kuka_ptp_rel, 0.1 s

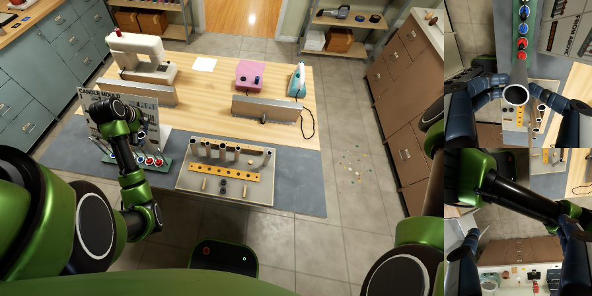R joints 29 79 128 20 115 -14, 234 -342 1587, 0 0 -100, 100 0 0, 126, tips 0 -75 146, 12 74 147, -12 74 147. L joints 30 9 119 19 -96 155, 477 414 1109, -6 0 -100, 100 -5 -6, 25, tips 0 21 129, 12 -21 131, -12 -21 131. Torso joints 779. Base. Head 10 59. Camera 101 12 1769, 51 9 -86, 18 -98 0

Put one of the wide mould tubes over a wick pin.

L: PTP_REL {A1 -0.01, A2 -1.18, A3 -2.09, A4 0.03, A5 3.09, A6 -1.06}
L: GRIP(9.8)
